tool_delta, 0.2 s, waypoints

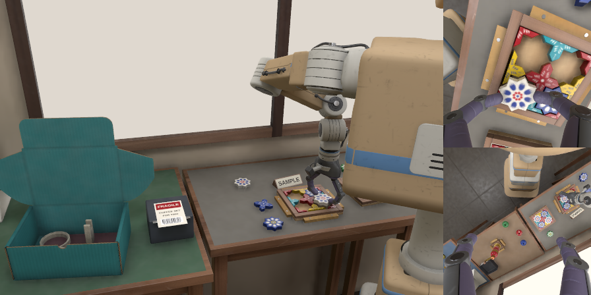R 661 221 1064, 0 100 0, -93 0 37, 126, tips 0 -74 146, 0 74 147. L 321 701 1109, 0 100 0, -60 0 80, 43, tips 0 32 131, 0 -28 131. Base. Camera 732, 0 43 90, 100 -1 0

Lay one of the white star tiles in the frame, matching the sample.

R500500500500500500500 L500501504500500500485t500495498i500509497 B500500500
